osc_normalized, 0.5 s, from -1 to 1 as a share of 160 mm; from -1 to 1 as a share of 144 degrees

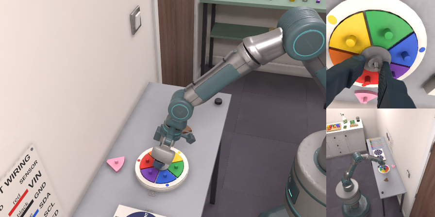R 646 121 44, 31 16 -94, 4 98 18, 28. Camera 466 822 910, 16 -74 -65, -98 -18 -4

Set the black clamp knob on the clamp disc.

[-0.115, -0.213, 0.326, -0.004, 0.012, 0.005, 0.30]
